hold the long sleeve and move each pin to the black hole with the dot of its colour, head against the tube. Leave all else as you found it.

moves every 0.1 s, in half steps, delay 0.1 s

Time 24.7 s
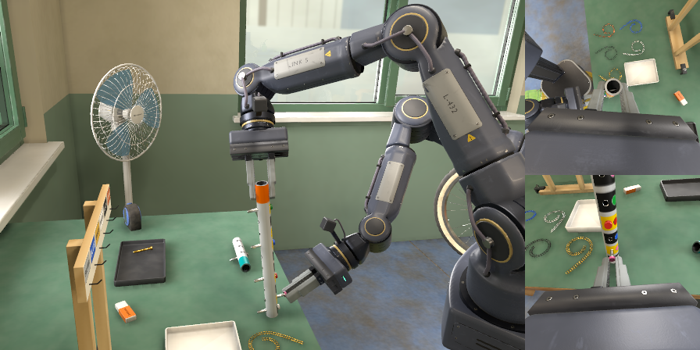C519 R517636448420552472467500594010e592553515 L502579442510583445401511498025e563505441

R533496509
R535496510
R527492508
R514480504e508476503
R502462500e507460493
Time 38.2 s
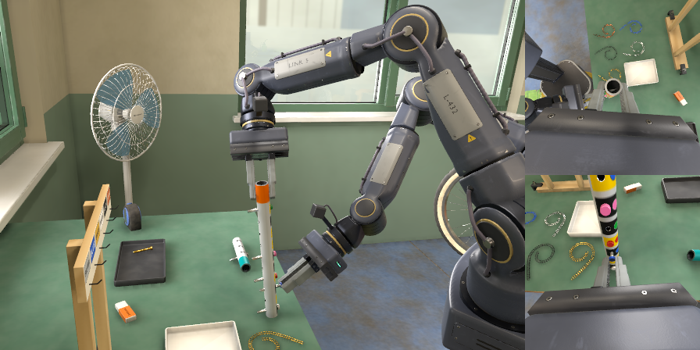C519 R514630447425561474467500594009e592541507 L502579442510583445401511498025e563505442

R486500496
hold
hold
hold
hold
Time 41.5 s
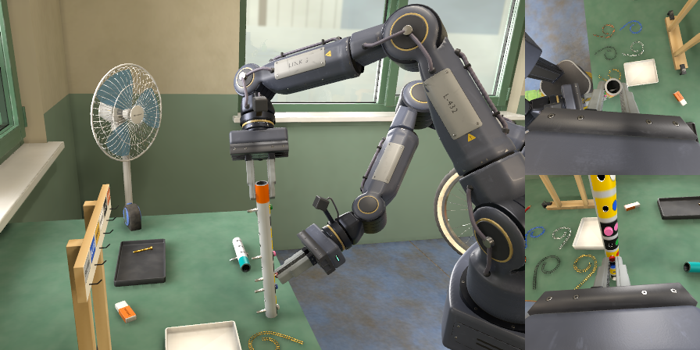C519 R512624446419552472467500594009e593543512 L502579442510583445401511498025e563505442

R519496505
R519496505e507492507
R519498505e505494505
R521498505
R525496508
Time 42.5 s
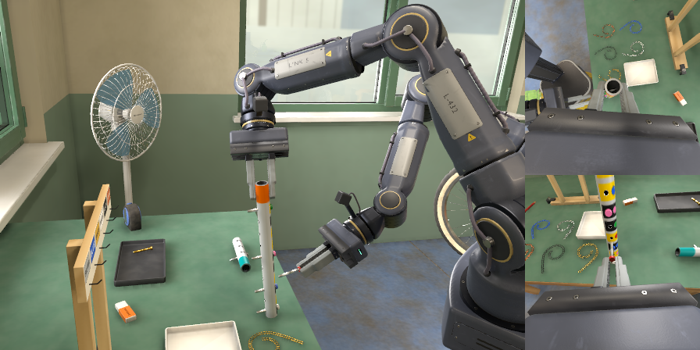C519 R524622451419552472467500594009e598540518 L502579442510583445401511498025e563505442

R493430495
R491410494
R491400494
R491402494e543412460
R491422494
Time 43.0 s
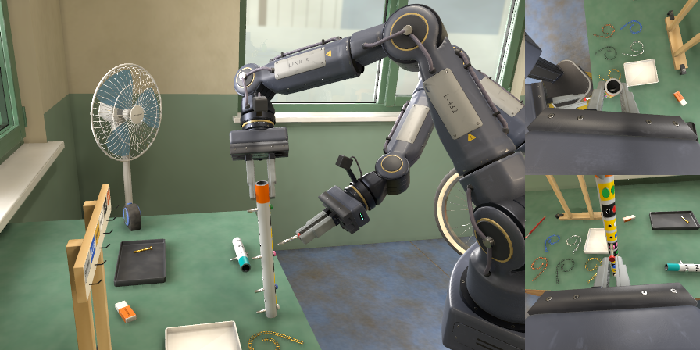C519 R521600450419552472467500594009e606523514 L502579442510583445401511498025e563505442

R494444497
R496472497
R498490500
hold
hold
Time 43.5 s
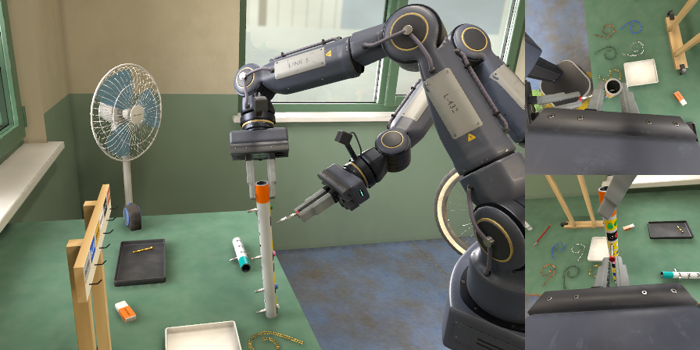C519 R520590449420552472467500594009e612511508 L502579442510583445401511498025e563505442

R500502500498500514500
R500502500494500527500
R500498500489500529500
R500496498490500525500
R500498498496500515500
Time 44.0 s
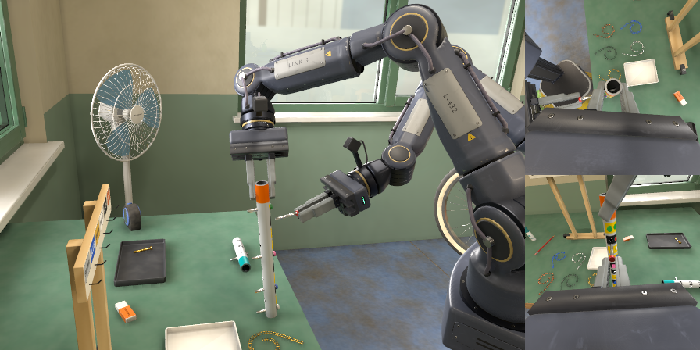C519 R520590449412537470467500594009e608523519 L502579442510583445401511498025e563505442

hold
hold
hold
R495498495
R489498492
R489502494
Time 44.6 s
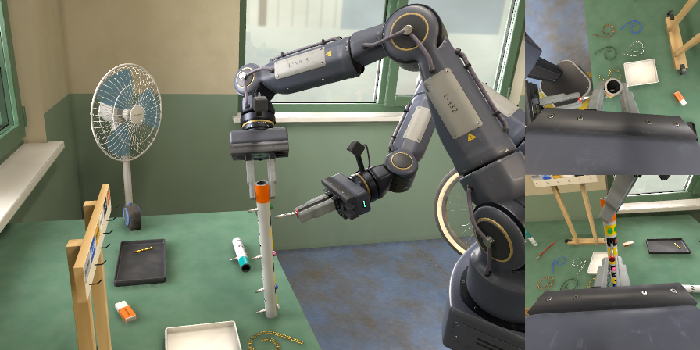C519 R519590449411532469467499594009e607528522 L502579442510583445401511498025e563505442

R490504496498500500500
R492502497
R494500497
hold
R500500498
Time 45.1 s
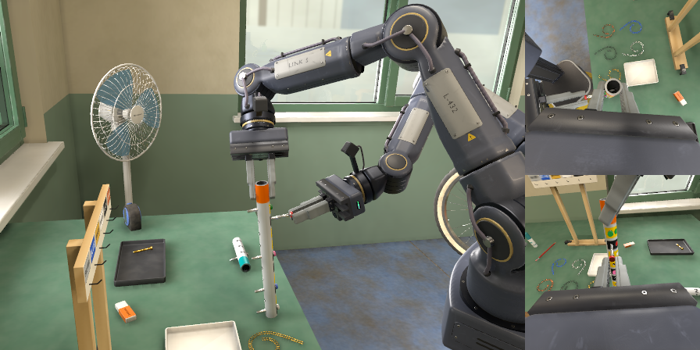C519 R517591448411533469467500594009e605529521 L502579442510583445401511498025e563505442

hold
hold
R492500497
R483500493
R479502491
R481502493
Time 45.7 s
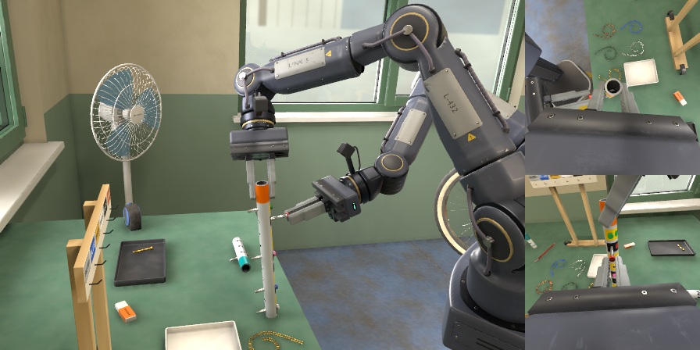C519 R514591447411532469467500594009e604530520 L502579442510583445401511498025e563505442

R483502493
R483502493
R483502493
R481502493
R479502493
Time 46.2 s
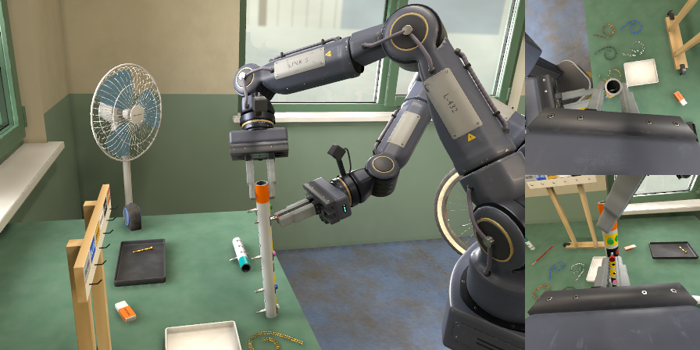C519 R509592445411532469467500594009e601532517 L502579442510583445401511498025e563505442

R479502493500500500511
R487500494
R492500497
hold
hold
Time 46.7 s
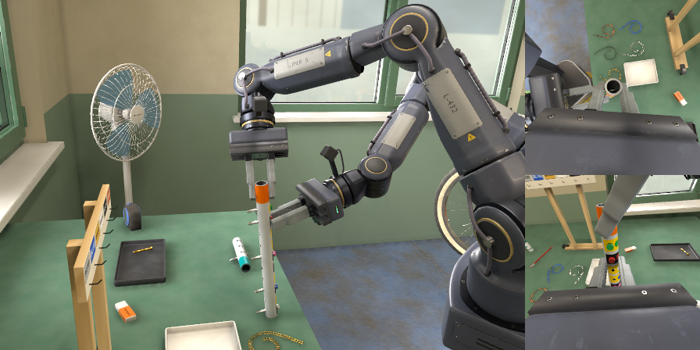C519 R506592444411532469467500594020e600533516 L502579442510583445401511498025e563505442

hold
hold
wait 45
R512498502
R521496505502500498500
R517492505503500494500
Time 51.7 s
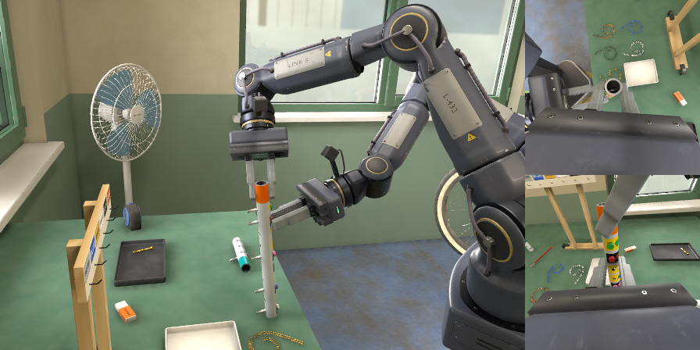C519 R508592445411533469467500594020e601532516 L502579442510583445401511498025e563505442

R510486502504500488500
R506480499507500481500
R508474501508500477500
R508474501507500479500
R506478501505500483500
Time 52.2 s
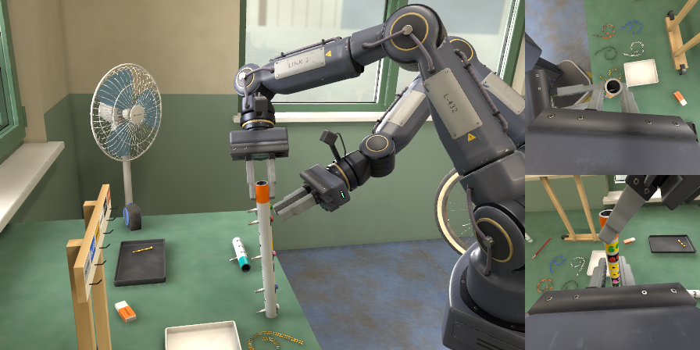C519 R510587446416547471467500594020e605518508 L502579442510583445401511498025e563505442

R502486498
hold
hold
hold
R492500497502500500500
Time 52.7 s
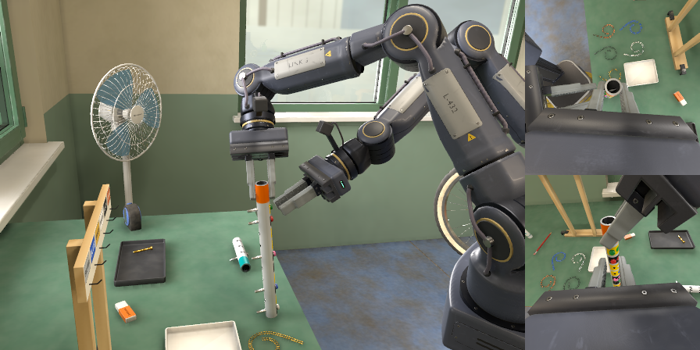C519 R510585446419552472467500594020e609510500 L502579442510583445401511498025e563505442

R486500496
R485500494
R489500494
hold
hold
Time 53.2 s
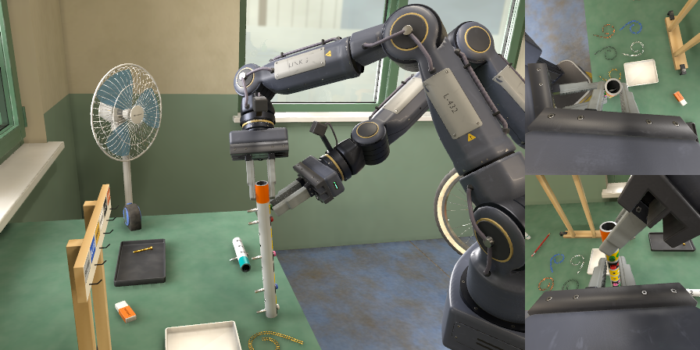C519 R507585445419552472467500594020e608510497 L502579442510583445401511498025e563505442

R502500500500500500480
hold
hold
hold
hold
hold
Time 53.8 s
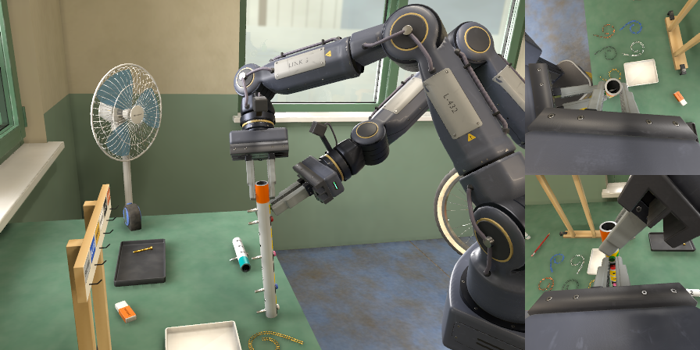C519 R507585445419552472467500594009e607510497 L502579442510583445401511498025e563505442

hold
R506498501
R512498502
R516498502
R517498505
R519496505
R519496505
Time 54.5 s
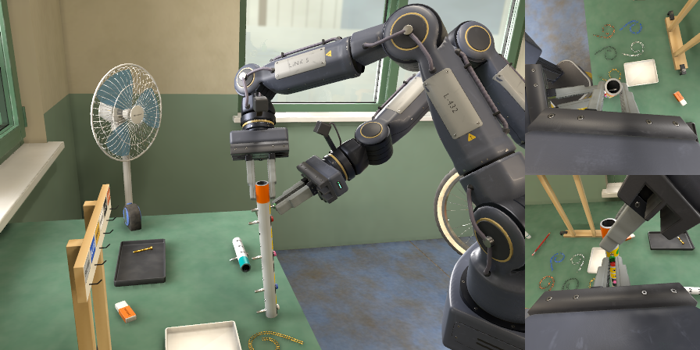C519 R509585445419552472467500594009e609510499 L502579442510583445401511498025e563505442

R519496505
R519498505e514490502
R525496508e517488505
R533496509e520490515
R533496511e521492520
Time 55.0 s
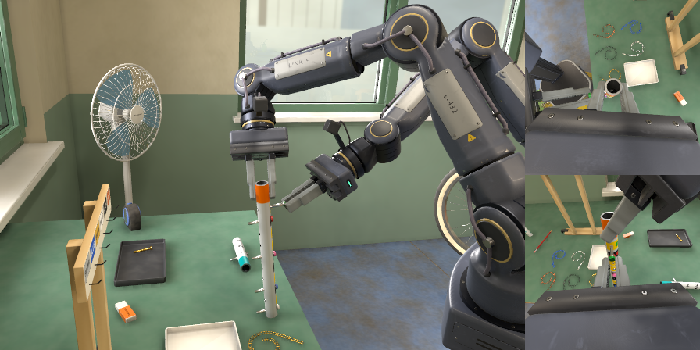C519 R514584447419552472467500594009e612508501 L502579442510583445401511498025e563505442

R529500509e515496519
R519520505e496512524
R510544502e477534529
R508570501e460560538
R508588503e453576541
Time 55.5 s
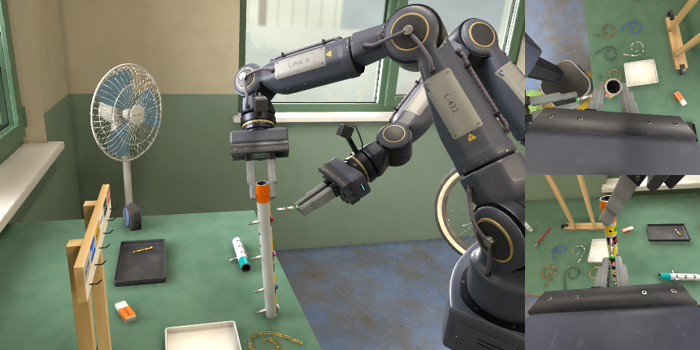C519 R520589449419552472467500594009e613510507 L502579442510583445401511498025e563505442

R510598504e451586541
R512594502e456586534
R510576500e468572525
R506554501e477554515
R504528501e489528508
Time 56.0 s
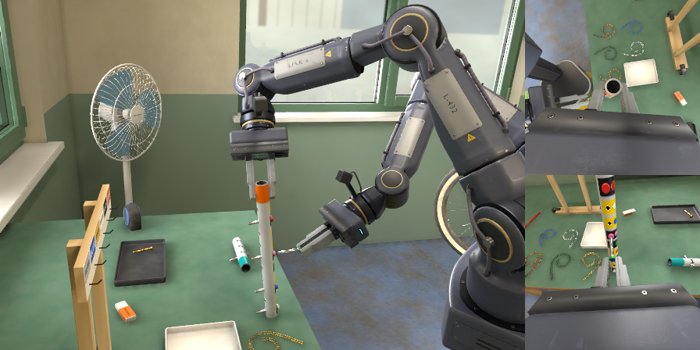C519 R523612450419552472467500594009e601530516 L502579442510583445401511498025e563505442

R502508500e497508504
Re500502500
hold
R502500500500500498500
R502500500504502488500
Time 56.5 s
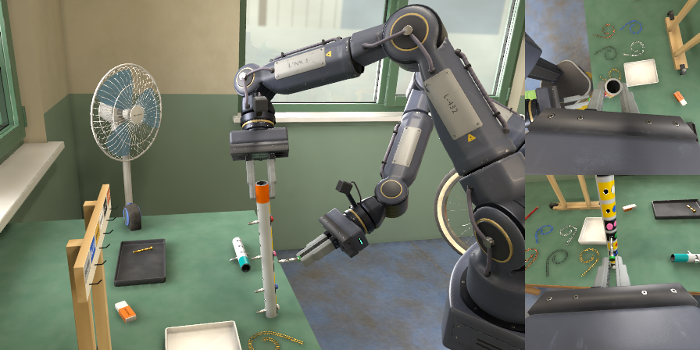C519 R523616450419552472467500594009e600534517 L502579442510583445401511498025e563505442

R502500498507502483500
R501498496504500486500
hold
hold
hold
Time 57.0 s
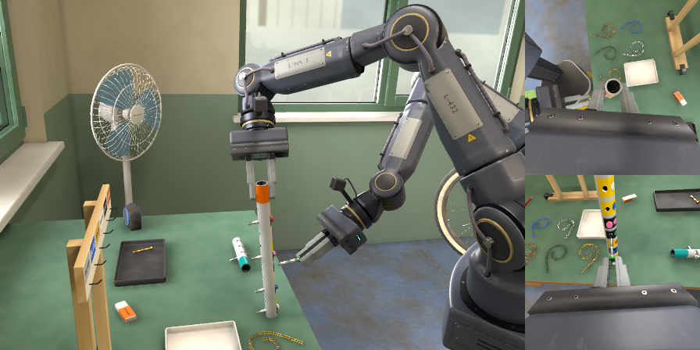C519 R523616450424560474468500595009e601527511 L502579442510583445401511498025e563505442

R496496497
R491494494
R489498494
R491504494
R492504497
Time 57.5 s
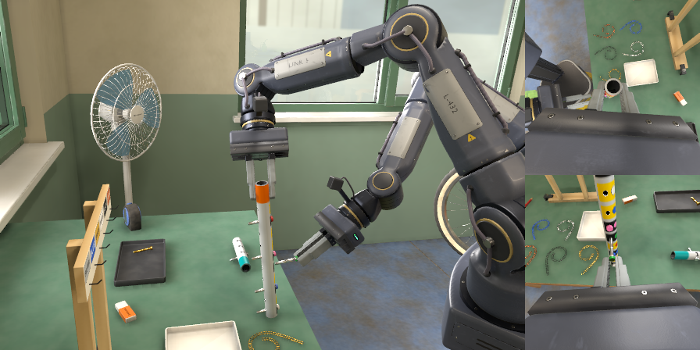C519 R521616450424560474468500595009e600526509 L502579442510583445401511498025e563505442

R494502497
hold
hold
hold
R492500497
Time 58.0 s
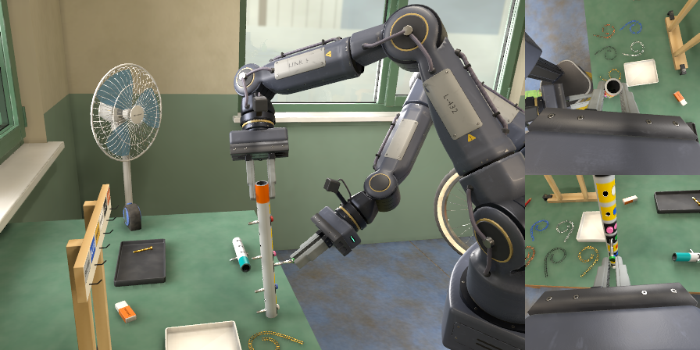C519 R520617449424560474468500595009e599527509 L502579442510583445401511498025e563505442

R483500493
R479502493
R481500493
R483500493
R483502493
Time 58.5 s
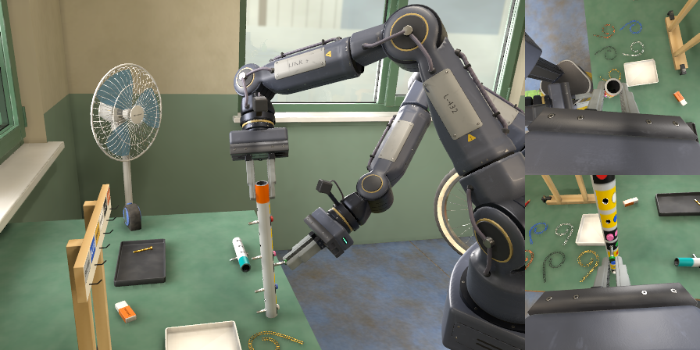C519 R515617448424560474467500595009e597528506 L502579442510583445401511498025e563505442

R483502493
R481502493
R479502493
R481502493502500500511
R486500496
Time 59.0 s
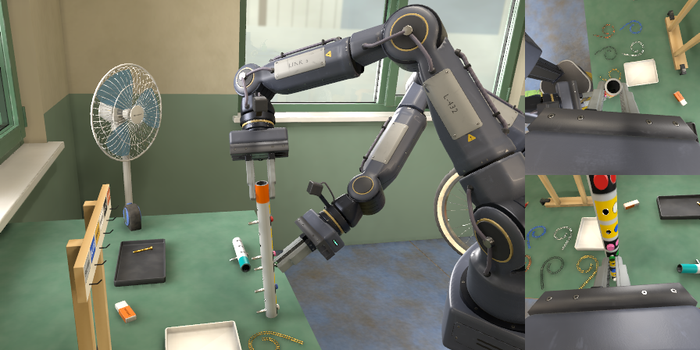C519 R511618446424560474467500595009e595529503 L502579442510583445401511498025e563505442

R494500497
hold
hold
hold
R512498504
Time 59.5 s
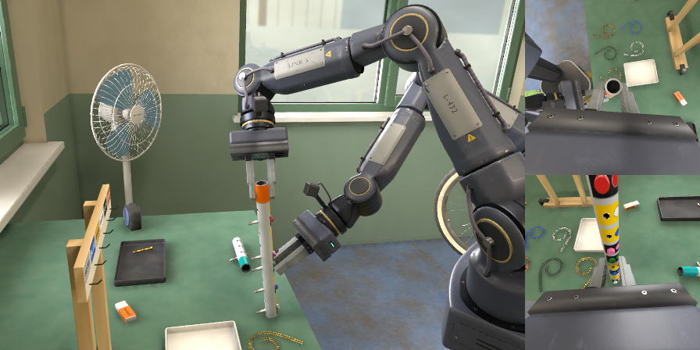C519 R509618445424560474467499595020e595530501 L502579442510583445401511498025e563505442

R525496508500500502540
R537494512497500504500
R545494513497500506500
R552492516497500508500
R558490517496500510500
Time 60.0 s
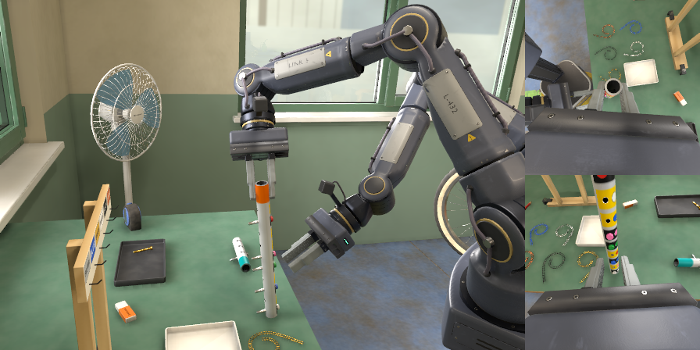C519 R518617448422557474468500595036e597530508 L502579442510583445401511498025e563505442

R552492516496500510500
R541494510499498508500
R523496506
hold
hold
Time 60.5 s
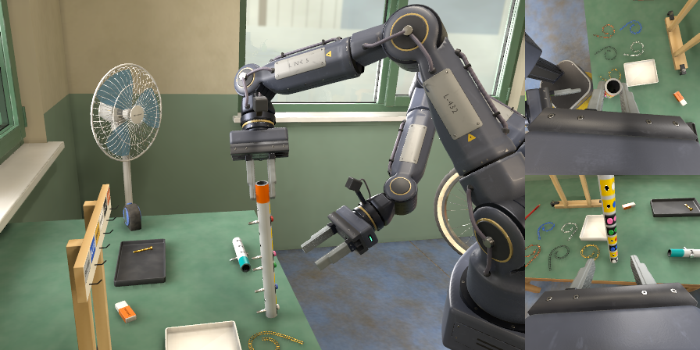C519 R528615452419552472467499594060e603533520 L502579442510583445401511498025e563505442

hold
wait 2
R481490493500500500460
R458480485
R445474479e484482459
R443478479e483486457
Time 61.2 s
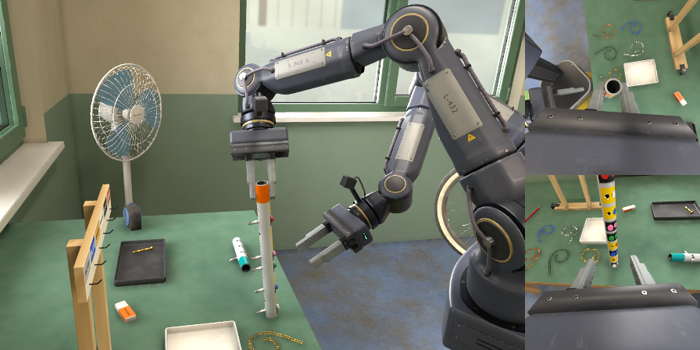C519 R523613450419552472467499594052e601532517 L502579442510583445401511498025e563505442

R454486483e485494467
R471496489e489502482
R487500494e493504491
Re496504497
hold
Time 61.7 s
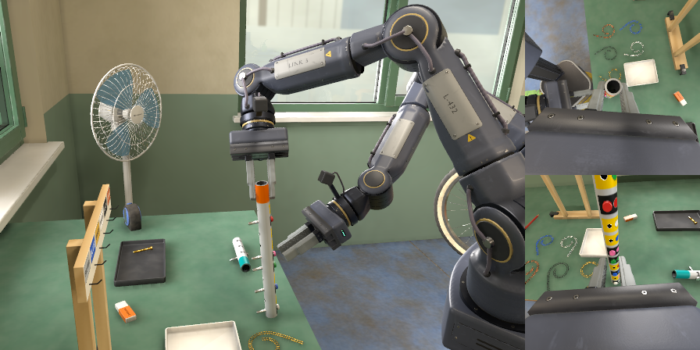C519 R513610446419552472467499594020e598530510 L502579442510583445401511498025e563505442

R502498500
R500498500
R492500499498502500500
R486504496
R487504494
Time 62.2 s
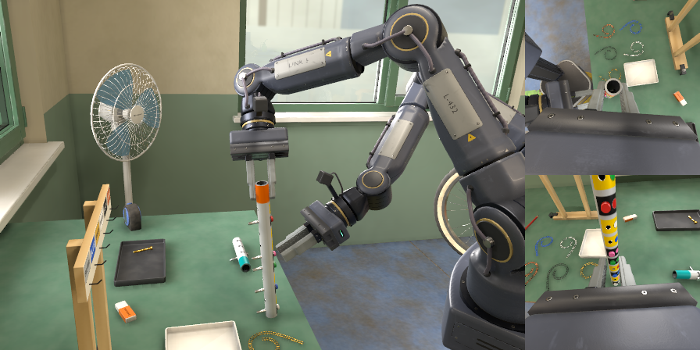C519 R511611446419552472468500595020e597531509 L502579442510583445401511498025e563505442

R489500494
hold
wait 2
R500500500500500500480
hold
hold
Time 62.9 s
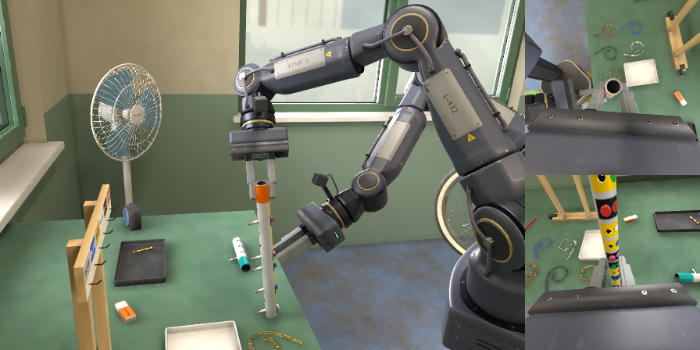C519 R510611446419552472468500595020e596532508 L502579442510583445401511498025e563505442

R502498500
hold
hold
R500498500
R494500497
R492500497502500500511
